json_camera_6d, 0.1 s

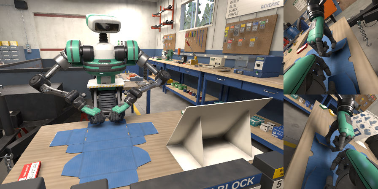R -260 179 931, 16 95 28, 98 -13 -13, 6, tips 18 32 107, 18 62 108, 6 43 74, -10 40 66, -21 39 59. L -159 172 953, -14 97 21, 84 1 54, 6, tips 18 -32 107, 18 -62 108, 6 -43 73, -10 -40 65, -21 -39 59. Base. Camera 1252, 0 -96 -29
{"right": {"position": [-0.260, 0.179, 0.931], "rotation": [0.084, -0.292, 0.953, 0.984, -0.128, -0.126], "gripper": 0.006, "thumb": [0.018, 0.032, 0.107], "index": [0.018, 0.062, 0.108], "middle": [0.006, 0.043, 0.074], "ring": [-0.010, 0.040, 0.066], "little": [-0.021, 0.039, 0.059]}, "left": {"position": [-0.159, 0.172, 0.953], "rotation": [-0.517, -0.249, 0.819, 0.844, 0.010, 0.536], "gripper": 0.006, "thumb": [0.018, -0.032, 0.107], "index": [0.018, -0.062, 0.108], "middle": [0.006, -0.043, 0.073], "ring": [-0.010, -0.040, 0.065], "little": [-0.021, -0.039, 0.059]}, "base": [0.000, 0.000, 0.000]}

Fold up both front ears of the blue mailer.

{"right": {"position": [-0.264, 0.188, 0.933], "rotation": [0.085, -0.291, 0.953, 0.984, -0.128, -0.127], "gripper": 0.007, "thumb": [0.018, 0.031, 0.108], "index": [0.018, 0.062, 0.108], "middle": [0.006, 0.044, 0.074], "ring": [-0.010, 0.040, 0.066], "little": [-0.021, 0.039, 0.059]}, "left": {"position": [-0.155, 0.181, 0.957], "rotation": [-0.518, -0.249, 0.819, 0.844, 0.010, 0.537], "gripper": 0.007, "thumb": [0.018, -0.031, 0.107], "index": [0.018, -0.062, 0.107], "middle": [0.006, -0.043, 0.074], "ring": [-0.010, -0.040, 0.066], "little": [-0.021, -0.039, 0.059]}, "base": [0.000, 0.000, 0.000]}
